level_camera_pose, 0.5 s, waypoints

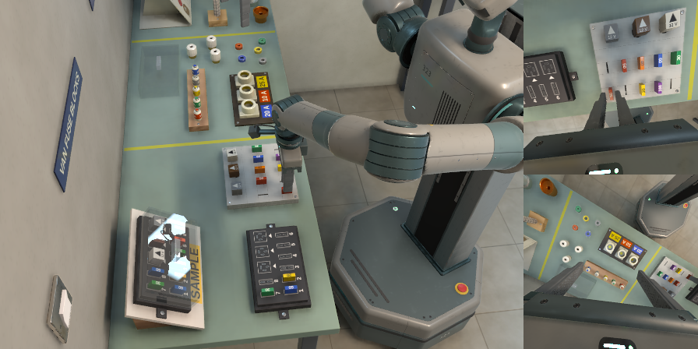R -83 875 1328, 0 100 0, 46 0 -89, 128. L 61 1111 882, 0 100 0, -11 0 99, 22. Camera 1174, 0 77 63, 100 1 0
R479719582500600500546500411128 L515778471500600500489500599022

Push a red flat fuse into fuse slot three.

L516784471
